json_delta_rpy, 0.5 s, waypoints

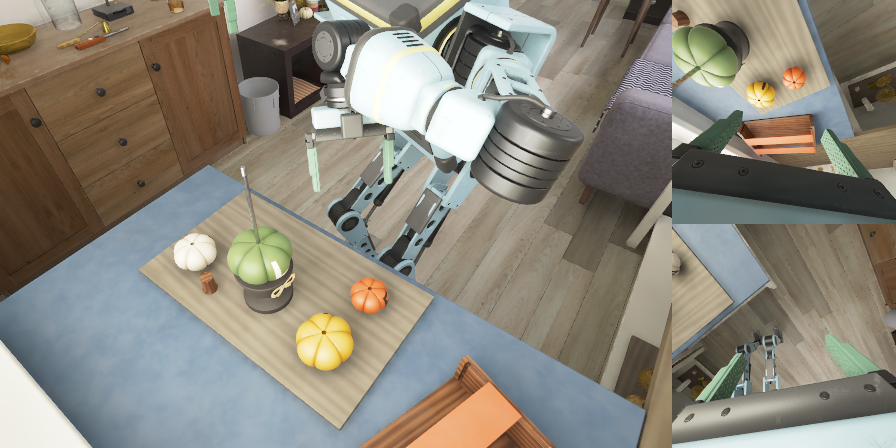R 362 -281 361, 1 -1 -100, 0 -100 1, 110. L 363 288 287, 14 39 -91, -92 38 2, 110. Base. Camera 663 749 759, -35 -59 -73, -86 51 -1

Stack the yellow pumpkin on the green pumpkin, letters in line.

{"right": {"position": {"x": 0.6, "y": -0.6, "z": 0.3}, "rotation": {"roll": 0.3, "pitch": 0.6, "yaw": 0.0}}, "left": {"position": {"x": -0.2, "y": -0.7, "z": 0.3}}, "base": {"forward": 14.7, "left": 71.7, "turn_left": -4.8}}
